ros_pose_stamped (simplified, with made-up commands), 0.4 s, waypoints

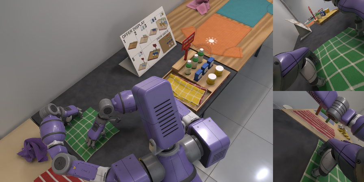R 434 214 17, 0 0 -100, -35 94 0, 56, tips 15 12 125, 21 82 125, 4 83 126, -13 83 122. L 627 277 17, 1 -2 -100, -35 94 -2, 56, tips 15 -12 124, 21 -82 125, 4 -82 125, -12 -83 121. Base. Camera -279 325 1256, 57 -28 -77, -48 -88 -3
right_pose: {position: {x: 0.4344, y: 0.2142, z: 0.0165}, orientation: {x: -0.176, y: 0.984, z: 0.000, w: 0.001}}
right_gripper: {position: 0.0559}
right_thumb: {thumb_x: 0.0150, thumb_y: 0.0116, thumb_z: 0.1246}
right_index: {index_x: 0.0213, index_y: 0.0823, index_z: 0.1255}
right_middle: {middle_x: 0.0041, middle_y: 0.0826, middle_z: 0.1256}
right_ring: {ring_x: -0.0125, ring_y: 0.0828, ring_z: 0.1217}
left_pose: {position: {x: 0.6267, y: 0.2768, z: 0.0167}, orientation: {x: -0.176, y: 0.984, z: -0.011, w: 0.002}}
left_gripper: {position: 0.0556}
left_thumb: {thumb_x: 0.0147, thumb_y: -0.0115, thumb_z: 0.1242}
left_index: {index_x: 0.0209, index_y: -0.0820, index_z: 0.1254}
left_middle: {middle_x: 0.0038, middle_y: -0.0822, middle_z: 0.1254}
left_ring: {ring_x: -0.0122, ring_y: -0.0829, ring_z: 0.1213}
base: {forward: 0.0000, left: 0.0000, turn_left: 0.000}

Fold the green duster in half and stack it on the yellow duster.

right_pose: {position: {x: 0.4349, y: 0.2131, z: 0.0131}, orientation: {x: -0.176, y: 0.984, z: 0.000, w: 0.001}}
right_gripper: {position: 0.0489}
right_thumb: {thumb_x: 0.0149, thumb_y: 0.0184, thumb_z: 0.1246}
right_index: {index_x: 0.0213, index_y: 0.0773, index_z: 0.1255}
right_middle: {middle_x: 0.0041, middle_y: 0.0775, middle_z: 0.1254}
right_ring: {ring_x: -0.0125, ring_y: 0.0778, ring_z: 0.1217}
left_pose: {position: {x: 0.6273, y: 0.2754, z: 0.0123}, orientation: {x: -0.176, y: 0.984, z: -0.011, w: 0.001}}
left_gripper: {position: 0.0492}
left_thumb: {thumb_x: 0.0147, thumb_y: -0.0174, thumb_z: 0.1241}
left_index: {index_x: 0.0209, index_y: -0.0770, index_z: 0.1253}
left_middle: {middle_x: 0.0038, middle_y: -0.0772, middle_z: 0.1254}
left_ring: {ring_x: -0.0122, ring_y: -0.0779, ring_z: 0.1213}
base: {forward: 0.0000, left: -0.0001, turn_left: 0.000}
